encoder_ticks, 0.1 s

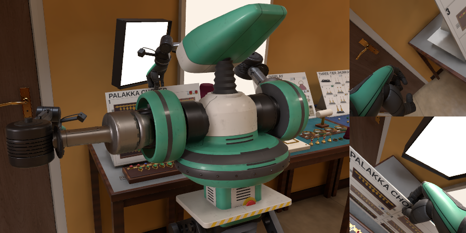R joints 120 16 -87 82 -94 88 -121, 530 40 282, -18 -3 -98, 97 14 -18, 0, tips 15 38 124, 20 51 126, 4 50 124, -12 47 122, -27 49 109. L joints 85 101 -82 114 86 -43 7, 467 433 105, 7 -2 -100, -99 15 -7, 13, tips 18 -27 106, 17 -66 108, 6 -44 74, -10 -40 66, -21 -39 59. Torso joints 221. Base. Camera -678 478 600, 87 -38 -31, -40 -92 2
3409,2228,1058,2984,978,3045,670,0,15,38,124,20,51,126,4,50,124,-12,47,122,-27,49,109,3014,3196,1115,3346,3027,1559,2126,13,18,-27,106,17,-66,108,6,-44,74,-10,-40,66,-21,-39,59,221,0,0,2048

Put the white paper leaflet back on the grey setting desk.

3401,2232,1053,2996,972,3038,677,0,18,69,109,19,30,116,4,46,122,-11,44,120,-27,49,109,3014,3196,1115,3346,3027,1559,2127,13,18,-27,106,17,-66,108,6,-44,74,-10,-40,66,-21,-39,59,221,0,0,2048
